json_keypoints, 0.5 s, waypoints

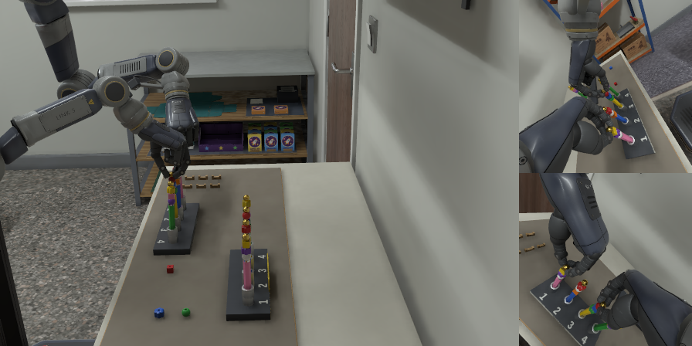R 412 -25 937, -1 1 -100, 98 22 -1, 4, tips 15 36 124, 24 55 125, 7 56 125, -9 41 57, -21 41 52. L 415 85 937, 1 1 -100, -22 98 1, 1, tips 14 -40 124, 25 -60 126, 6 -50 124, -10 -41 58, -21 -40 52. Base. Camera 631 -1270 1462, -1 92 -39, 100 0 -3
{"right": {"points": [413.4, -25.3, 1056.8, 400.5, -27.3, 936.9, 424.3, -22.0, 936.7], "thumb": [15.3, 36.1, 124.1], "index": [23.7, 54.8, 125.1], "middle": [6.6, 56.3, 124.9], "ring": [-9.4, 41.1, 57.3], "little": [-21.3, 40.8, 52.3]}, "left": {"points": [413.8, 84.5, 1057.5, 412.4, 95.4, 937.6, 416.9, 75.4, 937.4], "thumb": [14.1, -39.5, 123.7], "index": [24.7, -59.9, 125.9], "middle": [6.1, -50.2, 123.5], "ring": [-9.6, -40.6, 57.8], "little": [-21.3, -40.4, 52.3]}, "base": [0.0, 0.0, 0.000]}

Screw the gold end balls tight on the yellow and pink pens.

{"right": {"points": [412.9, -25.2, 1056.6, 404.9, -19.3, 936.6, 420.9, -31.4, 936.6], "thumb": [16.4, 49.3, 119.8], "index": [21.8, 48.6, 123.2], "middle": [5.4, 50.3, 121.7], "ring": [-10.0, 42.7, 55.8], "little": [-21.5, 41.6, 51.1]}, "left": {"points": [414.0, 84.6, 1056.3, 419.8, 92.9, 936.4, 407.9, 76.9, 936.3], "thumb": [17.0, -52.7, 119.7], "index": [22.2, -48.3, 122.0], "middle": [6.1, -52.2, 124.4], "ring": [-10.6, -41.5, 56.9], "little": [-21.6, -42.1, 50.7]}, "base": [-0.2, 0.2, 0.000]}
